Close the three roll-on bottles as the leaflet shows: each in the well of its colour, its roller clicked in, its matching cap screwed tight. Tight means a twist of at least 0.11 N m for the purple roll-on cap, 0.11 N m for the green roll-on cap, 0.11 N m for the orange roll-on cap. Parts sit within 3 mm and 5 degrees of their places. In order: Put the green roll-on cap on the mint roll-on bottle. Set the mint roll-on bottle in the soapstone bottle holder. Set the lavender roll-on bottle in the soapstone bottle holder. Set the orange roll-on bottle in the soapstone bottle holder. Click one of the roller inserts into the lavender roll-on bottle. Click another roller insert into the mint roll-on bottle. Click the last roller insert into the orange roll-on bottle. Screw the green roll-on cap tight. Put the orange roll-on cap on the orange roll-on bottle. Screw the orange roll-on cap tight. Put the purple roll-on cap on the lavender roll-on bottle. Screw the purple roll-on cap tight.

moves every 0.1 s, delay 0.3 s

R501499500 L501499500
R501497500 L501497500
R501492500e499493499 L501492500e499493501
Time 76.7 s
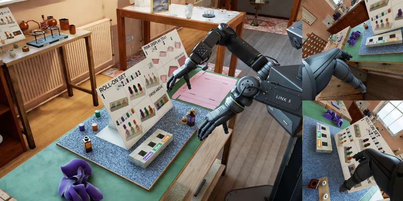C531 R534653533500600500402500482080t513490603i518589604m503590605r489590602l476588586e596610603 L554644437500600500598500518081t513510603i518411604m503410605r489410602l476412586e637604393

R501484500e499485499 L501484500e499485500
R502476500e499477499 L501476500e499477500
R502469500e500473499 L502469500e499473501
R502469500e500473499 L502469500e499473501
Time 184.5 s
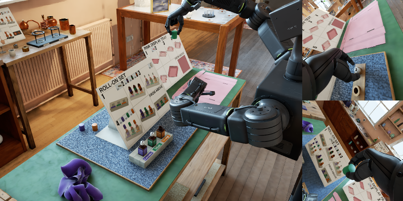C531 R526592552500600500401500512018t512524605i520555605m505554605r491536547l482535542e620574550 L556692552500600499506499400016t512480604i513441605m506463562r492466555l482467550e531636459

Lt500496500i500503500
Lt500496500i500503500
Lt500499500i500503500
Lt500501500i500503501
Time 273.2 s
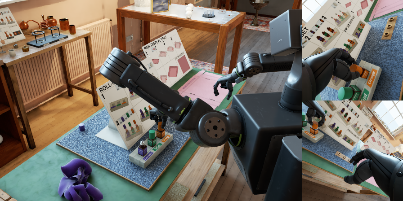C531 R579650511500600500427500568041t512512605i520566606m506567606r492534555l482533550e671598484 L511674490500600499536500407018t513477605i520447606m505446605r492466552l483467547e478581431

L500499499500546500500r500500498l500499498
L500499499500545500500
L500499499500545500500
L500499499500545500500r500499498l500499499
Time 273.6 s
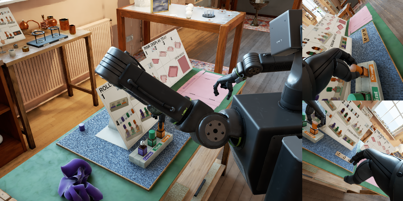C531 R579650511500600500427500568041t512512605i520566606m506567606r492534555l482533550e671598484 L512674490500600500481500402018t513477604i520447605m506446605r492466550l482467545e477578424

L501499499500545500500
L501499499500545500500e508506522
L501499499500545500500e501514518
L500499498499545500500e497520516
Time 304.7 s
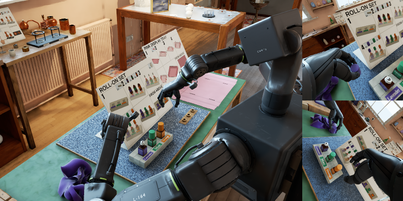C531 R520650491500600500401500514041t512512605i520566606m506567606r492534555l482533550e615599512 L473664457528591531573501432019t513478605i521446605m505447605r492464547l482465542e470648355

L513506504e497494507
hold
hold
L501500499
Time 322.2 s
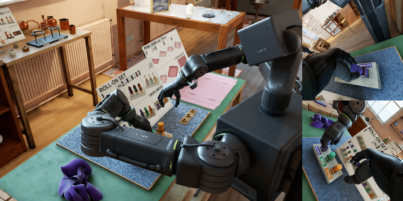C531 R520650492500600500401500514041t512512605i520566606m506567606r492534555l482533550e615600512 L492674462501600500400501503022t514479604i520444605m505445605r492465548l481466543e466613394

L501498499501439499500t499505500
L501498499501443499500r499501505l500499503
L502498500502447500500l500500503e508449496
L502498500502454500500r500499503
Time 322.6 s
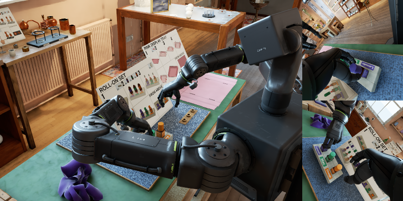C531 R520650491500600500401500514041t512512605i520566606m506567606r492534555l482533550e615600512 L492674462499600499412498452034t513484604i520437605m505438605r492466549l482467545e463609383

L503498498501461499500r500500502e513458511
L503498498500467499500r500500501l500500501e501496499
L502499498500465499500r500500501l500500501e490528489
L499499499501456500500
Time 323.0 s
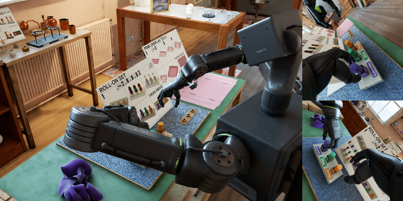C531 R520650491500600500401500514041t512512605i520566606m506567606r492534555l482533550e615600512 L491674462499600499461499408038t513486604i520435605m505436605r492467554l482467549e465593380

L498499500502446501500
L500498501502439501500e503518527
L502498501501440501500t500497500i500504500m500503500e510505540
L502498501501452501500t500495500i500505500m500505500e512496538
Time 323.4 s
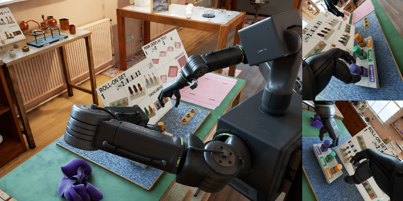C531 R520650491500600500401500514041t512512605i520566606m506567606r492534555l482533550e615600512 L492674462501600498504498400038t513486604i520435605m505436605r492466555l482467550e464596378

L502499500500467501500t500495500i500505500e512493531
L501500499500482501500t500495500i500505500m500505500
Lt500496500i500505500m500505500
Lt500496500i500505500
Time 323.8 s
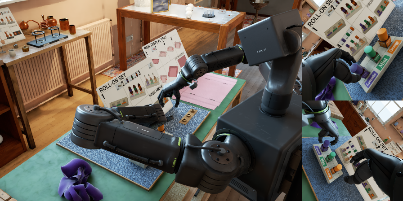C531 R520650492500600500401500514041t512512605i520566606m506567606r492534555l482533550e615600512 L492674462501600500567500426033t513484604i520438605m505438605r492466555l482467550e465600388

Lt500496500i500505500m501505500
Lt500496500i500506500m501505500
L501499499500502500500t500501500i500501500
L500500499500507500500t500493498i499503499m500502499
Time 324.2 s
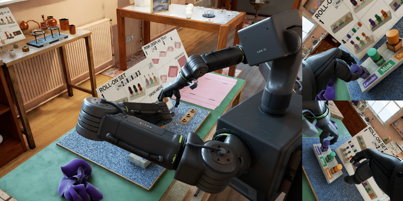C531 R520650491500600500401500514041t512512605i520566606m506567606r492534555l482533550e615600512 L492674462500600500578500437023t513479605i520444606m505444605r492466555l482467550e467598393

L500500499500516500500t501484495i499506497m499505497r500500498l500500498
L500500499500528500500t502475492i498511496m499508496l501500498e493497479
L500499498500538500500t502477492m499509496r500500497
L500499498500544500500i498512496l501499498
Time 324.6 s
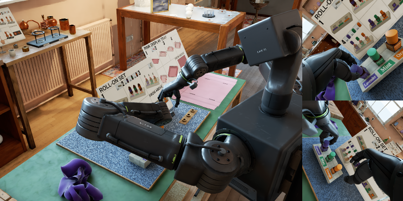C531 R520650492500600500401500514041t512512605i520566606m506567606r492534555l482533550e615600512 L492674462500600500576500435021t513480605i520446606m506447606r492466555l482467550e467598392

L500499498500547500500m500510496r500500498
L501499499500547500500r500500498l500500498e494501476
L501500499500547499500r500500498l500500498e495507482
L500500499500547499500e495512486
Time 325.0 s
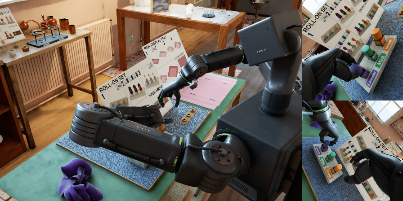C531 R520650491500600500401500514041t512512605i520566606m506567606r492534555l482533550e615600512 L492674462500600499544500410018t513476604i520446605m505446605r492466553l483467548e465597384

L500499499501547499500r500500498l500500498e496516492
L500499500501546499500
L500499500501547499500
L501499499501547499500t501479493r500499498l500499499
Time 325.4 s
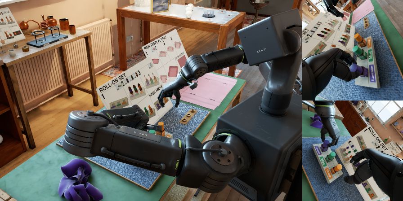C531 R520650491500600500401500514041t512512605i520566606m506567606r492534555l482533550e615600512 L492674462500600498488498401018t513476604i520446605m505446605r492466551l482466545e463598377

L501499499501547498500
L502500499500547499500
L502500499500547499500e507517531
L501499499500547500500r499499499e510507538
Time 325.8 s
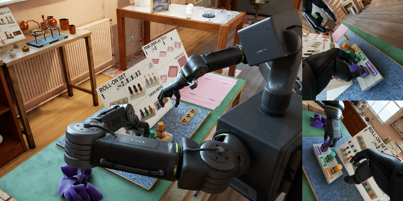C531 R520650491500600500401500514041t512512605i520566606m506567606r492534555l482533550e615600512 L492674462499600499437499422018t513476604i520446605m505446605r492466549l482466544e462607376

L501499499500545500500t500485495i499508497m500507497
L501499499500537500500t500495499i500502499m500502499r500499500e511496534
L501499499500526500500t500501500i500499500m500499500r501501500
L500499499500509501500t500501500i500499500m500498500e504492511
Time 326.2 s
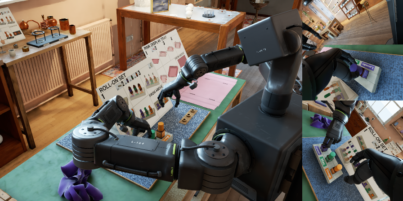C531 R520650491500600500401500514041t512512605i520566606m506567606r492534555l482533550e615600512 L492674462500600500405500469018t513476604i520446605m505446605r492465548l482465543e463614386

L500499499500491501500t500502500i500498500m500498500r500501500
L501500499500469501500t500502500i500498500m500498500
L500500498500452500500t500506500i500494500m500494500r500500501l500500501
L500499498500442500500t499507500i499492500m500492500r500500505
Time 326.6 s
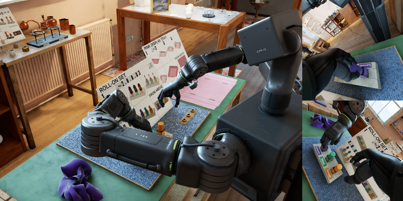C531 R520650492500600500401500514041t512512605i520566606m506567606r492534555l482533550e615600512 L492674462500600500400500504021t514478605i521444605m505445605r492466547l482465543e466613394

L500499498501439500500r500500504l500501504e492477463
L501498500501442500500l500501503
L502498500502445500500r499500502
L502498500501451499500l500500501e509454502
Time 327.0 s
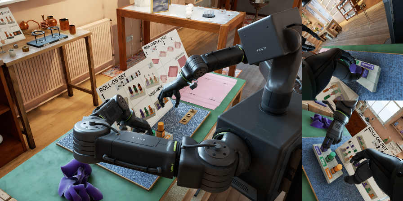C531 R520650491500600500401500514041t512512605i520566606m506567606r492534555l482533550e615599512 L492674462499600499410499457031t513483605i521439605m505439605r492466549l482465544e463610384

L503498498501456499500r500500502l500500501e506471501
L503499498501460499500r500500502l500500501e499502496
L502499499501457500500l500500501
L500499500501449500500r500500502l500500501
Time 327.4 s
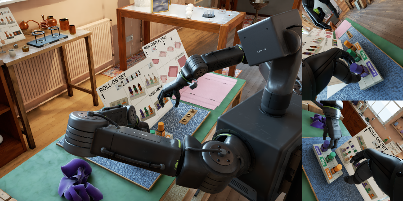C531 R520650491500600500401500514041t512512605i520566606m506567606r492534555l482533550e615600512 L491674462499600499457498410038t513486605i520435605m505436605r492466552l482466547e463597378

L499498501502442501500l500500501
L500498501502438501500e504513530
L501498501501443501500t500495500i500505500m500505500l501501502e511501541
L502499500501456501500e512491537
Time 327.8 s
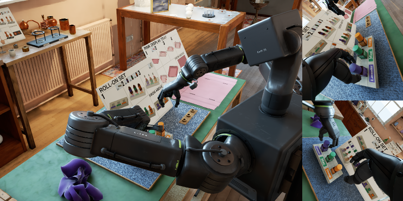C531 R520650491500600500401500514041t512512605i520566606m506567606r492534555l482533550e615600512 L492675462500600498508498400038t513486605i520435605m505436605r492466554l482466548e463599377

L501499499500472501500t500495500m500505500e513488530
L500499498500486501500t500496500i500505500m500505500
L500499498t500496500i500505500m500505500
Lt500496500m500505500
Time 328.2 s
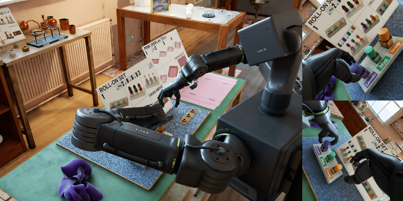C531 R520650492500600500401500514041t512512605i520566606m506567606r492534555l482533550e615600512 L492674462501600500569500428032t513483605i520439605m505439605r492466555l482467550e465601388

Lt500495500i500505500m500505500
Lt500500499i500503500m500505500
L501500500500503500500t500492498i500503499m500503499r500500499l500500499
L501500499500509500500t501483495i499507498m500506497r500500497l500500498
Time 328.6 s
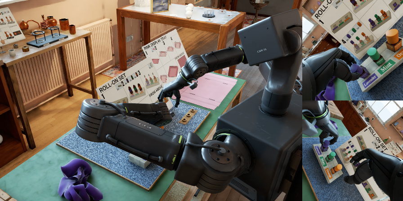C531 R520650491500600500401500514041t512512605i520566606m506567606r492534555l482533550e615600512 L492674462500600501577500437022t513479605i520444605m505444605r492466555l482467550e467599392

L501500499500519500500t502476492i499509497m500508495
L500500499500531500500i498510497m500509496l501500498
L500500499500540500500i498512496m500510496r500500498l501500498e493495473
L500500498500545500500r500500498
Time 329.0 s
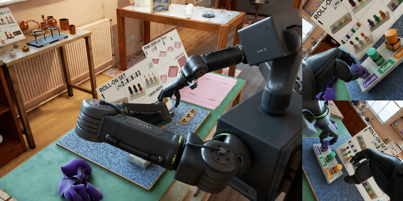C531 R520650492500600500401500514041t512512605i520566606m506567606r492534555l482533550e615600512 L492674462500600500575500434019t513478604i520445605m505446605r492466555l482467549e467599391

L500499498500547500500r500500498l500500498e495495474
L501500498500547499500r500500498l500500498e494504476
L501500499500547499500e495507483
L500500499500547499500r500500498l500499498e497509492
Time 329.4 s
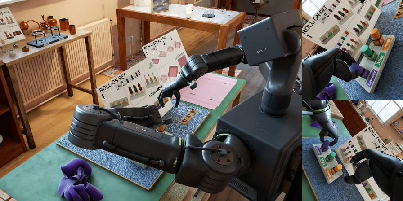C531 R520650491500600500401500514041t512512605i520566606m506567606r492534555l482533550e615600512 L492674462500600500540500409018t513476604i520445605m505447605r492466552l483467547e464598383

L500500500501547500500e496518494
L500500500501547499500
L501500500501547499500r500499499l500499499
L501499499501547498500
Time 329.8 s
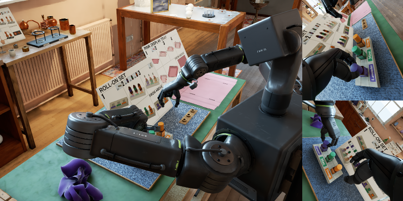C531 R520650491500600500401500514041t512512605i520566606m506567606r492534555l482533550e615600512 L492674462500600498484498401018t513476604i520445605m505447605r492466550l482467545e463599376

L501499499500547499500
L501499499500547499500
L502500499500547499500r499499499l500499499e508513533
L502500499500547499500e511505538
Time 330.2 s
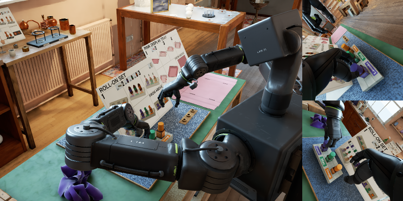C531 R520650491500600500401500514041t512512605i520566606m506567606r492534555l482533550e615600512 L492674462499600500434499425018t513476604i520445605m505447605r492466548l482466544e462609377

L501500499500543500500t501488497i499507498m500505498
L501500499500534500500t500499500i500501500m500501500r501501501l500501501e511496532
L501500499500520501500t500501500i500499500m500499500
L500499499500504501500t500501500i500498500m500498500
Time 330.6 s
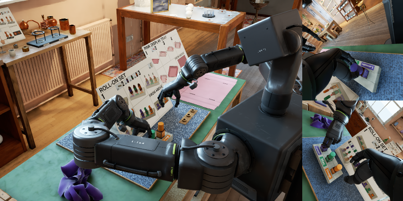C531 R520650491500600500401500514041t512512605i520566606m506567606r492534555l482533550e615600512 L492674462500600500404500473018t513476604i520445605m505447605r491465547l482465543e464614387

L500499498500486501500t500501500i500498500m500497500e497496490
L500500498500467500500t500502500i500497500m500497500
L500500498500453500500t500508500i500493500m500491500r500500502l500500501
L500499499500446500500r499500503l501501503
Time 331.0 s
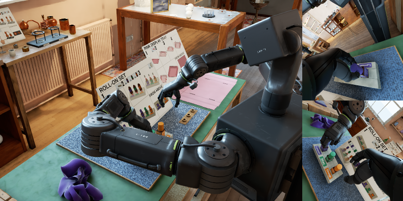C531 R520650492500600500401500514041t512512605i520566606m506567606r492534555l482533550e615600512 L492674462500600500400500503022t513479604i520444605m505445605r492466548l482466544e466613394

L500499499501444500500t499505500i500495500r499501503l500501502e493480468
L501499500501444500500r500502503l501502503
L501499499501446500500r500501503
L502498499501451499500r500500502l501501502
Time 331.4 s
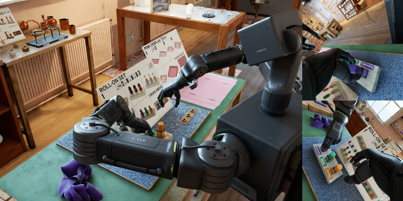C531 R520650491500600500401500514041t512512605i520566606m506567606r492534555l482533550e615600512 L492675462499600499410499456034t513484604i520438605m505438605r492466550l482466545e463611384

L503498498501457499500e506469502
L504498498501457499500r500500501l500500501e499501496
L502499499501452500500r500500501e494525495
L499498501502446501500l500500501
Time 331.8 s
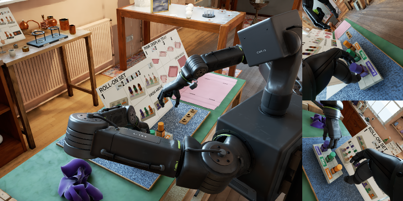C531 R520650491500600500401500514041t512512605i520566606m506567606r492534555l482533550e615600512 L491675462499600499456498410038t512486604i520436605m505436605r492467553l482468548e463598378

L498497501502444501500t500499500i500501500r500499501l500499502
L500497501502450501500t500495500i500505500m500505500
L501498501501461501500l500499501e505507525
L502499500501476501500t500495500i500505500m500505500
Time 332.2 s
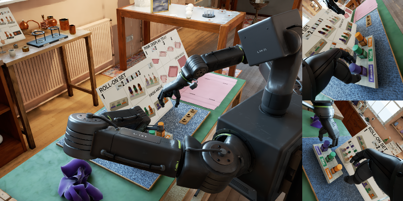C531 R520650491500600500401500514041t512512605i520566606m506567606r492534555l482533550e615600512 L492675461500600498510498401038t512486604i520436605m505436605r492467554l482468549e463601377

L501500499500488501500t500496500i500505500m500505500
Lt500496500i500505500m500505500
L500500499t500496500i500505500m500505500
Lt500496500i500506500m500505500
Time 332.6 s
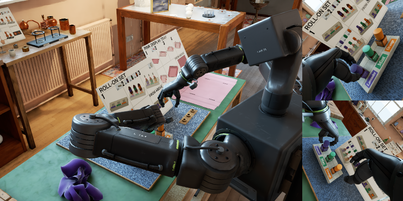C531 R520650492500600500401500514041t512512605i520566606m506567606r492534555l482533550e615600512 L492674462500600500557500418029t512481604i520440605m505440605r492466555l482467550e463604384

Lt500498500i500502500m500501500
Lt501489497i499505498m500504498r500500499l500500499
Lt502480494i498508497m500507497r500500497l500500498
Lt502477492i498510496m499510496l501500498
Ll501500498
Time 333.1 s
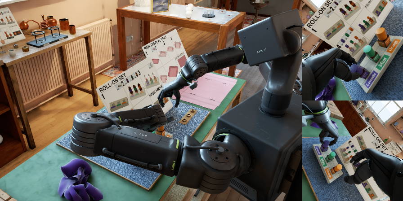C531 R520650491500600500401500514041t512512605i520566606m506567606r492534555l482533550e615600512 L492674462500600500560500420021t512479605i520446606m505445606r492466555l482467550e464604385

Lt502478492i499512496m499511495r500500498l501500498
Lr500500498
Lm500511496r500500498l500500498
hold
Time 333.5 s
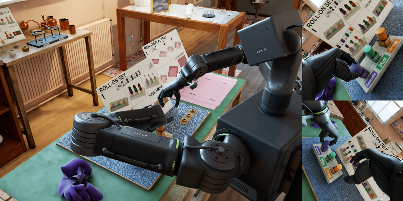C531 R520650491500600500401500514041t512512605i520566606m506567606r492534555l482533550e615600512 L492674462500600500560500420018t513476604i520445605m504446605r492466552l483467548e464605385

L500499499500504500500r500500498l500500498
L500499499500511500500
L500499499500520500500
L501500499500528500500r499499498l500499498
L501500499500533500500e497494483
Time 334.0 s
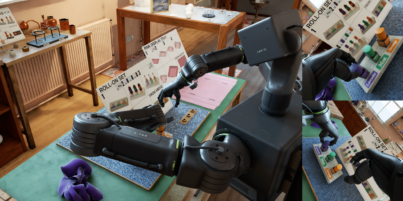C531 R520650491500600500401500514041t512512605i520566606m506567606r492534555l482533550e615600512 L492674462500600500558500419018t513476604i521446605m504446605r492466550l482467545e464605385

L501499499500535499500
L500499499500534499500
L500500499501532499500e501487493
L501499499501530500500t500479492i497513496r500499500l500499500e501490496
